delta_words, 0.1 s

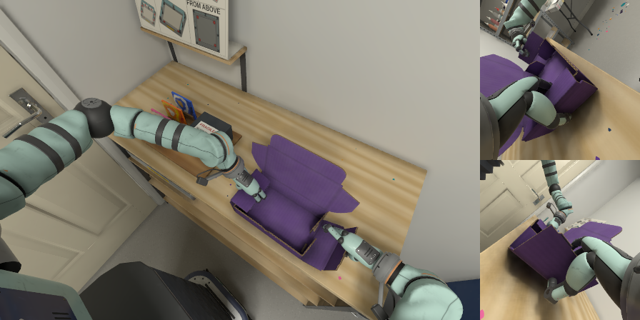R 193 596 140, -33 83 46, -58 -56 59, 31, tips 13 9 91, 13 68 91, 5 37 62. L -5 625 275, 5 99 12, -83 -3 56, 24, tips 11 -23 103, 18 -60 103, 3 -59 103. Base. Camera 646, -5 84 54, 100 6 0

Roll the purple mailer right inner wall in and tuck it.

R left 22 up 17 away 19 tipaway 1 cw 4 tipright 2 close 3t500503500m500500500 L down 9 tipaway 0 close 15t506469486i499515497m500500500 B500500500
